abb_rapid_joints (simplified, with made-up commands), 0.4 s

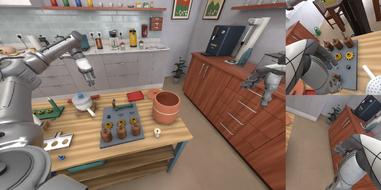R joints 66 76 -28 109 -103 94 -136, 567 -290 373, 0 0 -100, 100 0 0, 104, tips 9 -10 133, 25 112 135, 7 113 135, -11 113 131. L joints 69 78 -52 63 127 -115 -103, 569 544 270, 0 -1 -100, 44 90 -1, 40, tips 14 -22 134, 25 -79 136, 6 -79 135, -11 -44 71. Torso joints 680. Base. Head 18 38. Camera 138 28 611, 75 24 -62, 31 -95 0
T_ROB_R: MoveAbsJ [65.7,76.3,-28.1,109.4,-103.3,93.9,-136.4], v10, fine, tool0;
T_ROB_R: g_MoveTo 103.7;
T_ROB_R: Set_thumb [8.8,-9.9,133.1];
T_ROB_R: Set_index [24.9,112.2,134.9];
T_ROB_R: Set_middle [6.5,112.7,135.3];
T_ROB_R: Set_ring [-11.4,113.1,131.4];
T_ROB_L: MoveAbsJ [69.3,77.7,-52.2,63.0,127.2,-114.9,-102.7], v10, fine, tool0;
T_ROB_L: g_MoveTo 40.3;
T_ROB_L: Set_thumb [13.9,-22.4,134.3];
T_ROB_L: Set_index [25.4,-78.7,135.5];
T_ROB_L: Set_middle [6.4,-79.2,135.1];
T_ROB_L: Set_ring [-10.7,-43.8,71.2];
Set_torso [679.6];
Set_base [0.0,0.0,0.0];
Set_head [18.0,38.1];

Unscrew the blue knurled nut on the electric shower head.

T_ROB_L: MoveAbsJ [90.5,72.9,-101.1,48.8,136.4,-114.9,-141.6], v500, fine, tool0;
T_ROB_L: g_MoveTo 40.2;
T_ROB_L: Set_thumb [13.7,-22.1,134.0];
T_ROB_L: Set_index [25.4,-78.9,135.6];
T_ROB_L: Set_middle [6.4,-79.4,135.1];
T_ROB_L: Set_ring [-10.7,-43.9,71.4];
Set_base [-0.1,-0.2,0.0];
